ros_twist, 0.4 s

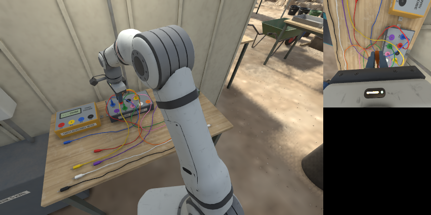R 564 304 229, 6 5 -100, 85 52 8, 12. Base. Camera 4 142 732, 69 -7 -72, -9 -100 0

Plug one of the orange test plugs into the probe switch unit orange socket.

twist: {linear: {x: 0.175, y: -0.167, z: 0.020}, angular: {x: -0.45, y: -0.24, z: 0.08}}
gripper: {position: 0.000}
cmd_vel: {linear: {x: 0.000, y: 0.000}, angular: {z: 0.000}}
